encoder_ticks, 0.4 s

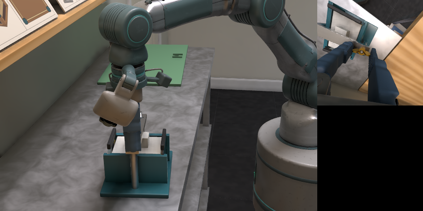R joints -67 40 54 0 87 36, 289 614 132, 0 -1 -100, -52 86 -1, 44. Torso joints 16. Base. Camera -118 1297 574, 41 -81 -41, -90 -44 -2
1284,2501,2663,2046,3034,2457,44,16,0,0,2048

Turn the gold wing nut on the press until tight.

1288,2509,2647,2047,3040,2570,34,16,0,0,2048
